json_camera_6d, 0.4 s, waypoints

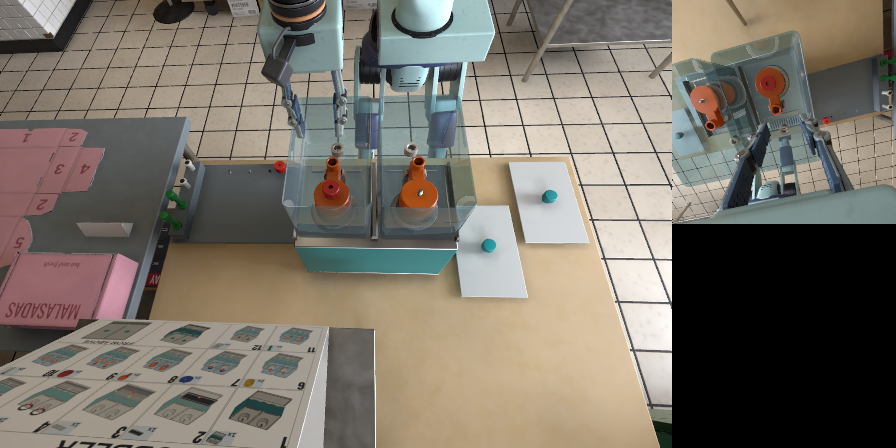R -28 -166 530, 8 43 90, -100 1 8, 52. Base. Camera 780, -7 -41 -91
{"arm": {"position": [-0.028, -0.166, 0.530], "rotation": [-0.026, 0.905, -0.426, -0.997, 0.009, 0.080], "gripper": 0.052}, "base": [0.000, 0.000, 0.000]}

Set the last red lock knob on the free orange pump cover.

{"arm": {"position": [-0.088, -0.240, 0.556], "rotation": [0.689, 0.633, -0.352, -0.720, 0.650, -0.241], "gripper": 0.052}, "base": [0.000, 0.000, 0.000]}
